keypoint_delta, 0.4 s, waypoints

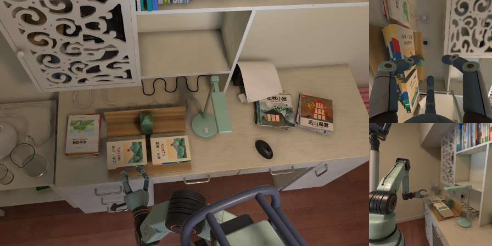R -116 1246 375, -32 10 94, 47 -84 25, 55, tips 0 -35 146, 31 17 147, -31 18 147. Base. Camera 1457, 7 90 43, 100 -8 0

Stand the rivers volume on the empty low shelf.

R476587489537477526555473499t500500500i500500500m500500500 B500500500
